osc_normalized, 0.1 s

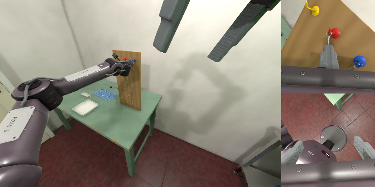R 307 -19 659, 8 31 -95, 61 -77 -20, 110. L 816 302 476, 94 33 -14, 35 -77 54, 0. Camera 143 22 677, 81 20 -55, 24 -97 0

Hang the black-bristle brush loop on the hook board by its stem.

[0.000, 0.000, 0.000, 0.000, 0.000, 0.000, -1.00, 0.012, -0.005, -0.003, 0.000, 0.000, 0.000, 1.00]
